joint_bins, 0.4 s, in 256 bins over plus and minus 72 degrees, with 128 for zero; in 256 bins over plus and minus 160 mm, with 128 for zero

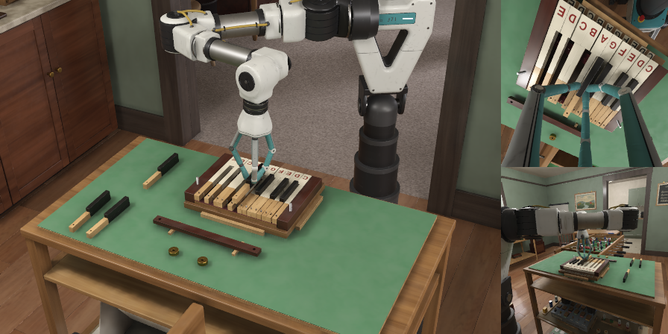R joints 83 87 -80 134 90 -95 -12, 391 -414 92, -4 -6 -100, 51 86 -7, 7, tips 0 -14 199, 5 6 197, -4 6 197. Torso joints 341. Base. Camera 1845 -456 1072, -84 2 -54, 4 100 -3

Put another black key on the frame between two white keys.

126 128 127 129 125 131 128 0 128 128 128 128 128 128 128 128 128 128 128 128 128
